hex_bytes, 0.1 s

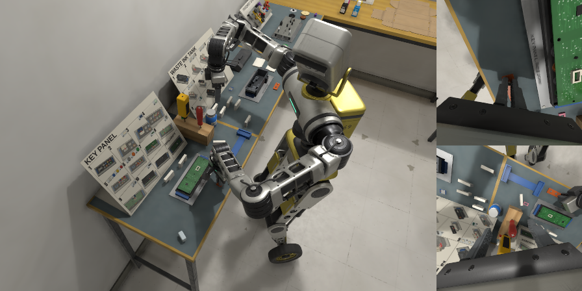R 6 828 935, -1 100 1, 16 1 -99, 76. L 28 1090 669, 0 100 0, -56 0 83, 8. Base. Camera 1960, 1 78 62, 100 -2 0

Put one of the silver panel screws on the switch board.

8008008008008008004E980A80876C800800800F27800800800
